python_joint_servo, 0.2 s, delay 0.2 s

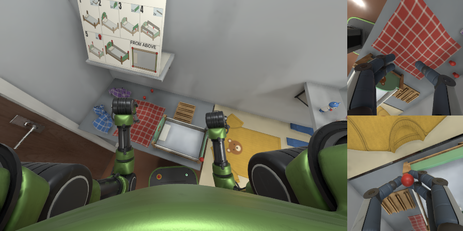R joints -4 -17 134 -26 -85 -143, 386 -245 125, 0 0 -100, -80 61 0, 4, tips 0 -11 142, 12 15 145, -12 6 144. L joints -5 -3 130 -11 -88 -166, 463 208 171, 0 0 -100, 98 21 0, 42, tips 0 30 145, 12 -29 147, -12 -29 147. Torso joints 617. Base. Camera 97 -4 844, 47 -3 -88, -6 -100 0
right.servo_j([-0.078, -0.301, 2.333, -0.447, -1.478, -2.499])
right.gripper.move(0.004)
right.move_thumb(0.000, -0.011, 0.142)
right.move_index(0.012, 0.015, 0.145)
right.move_middle(-0.012, 0.006, 0.144)
left.servo_j([-0.089, -0.057, 2.262, -0.194, -1.533, -2.896])
left.gripper.move(0.042)
left.move_thumb(0.000, 0.030, 0.145)
left.move_index(0.012, -0.029, 0.147)
left.move_middle(-0.012, -0.029, 0.147)
torso.move(0.617)
base.move(0.000, 0.000, 0.000)

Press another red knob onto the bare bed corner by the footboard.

right.servo_j([-0.079, -0.298, 2.340, -0.446, -1.487, -2.503])
right.gripper.move(0.000)
right.move_thumb(0.000, -0.001, 0.138)
right.move_index(0.012, 0.000, 0.139)
right.move_middle(-0.012, 0.002, 0.142)
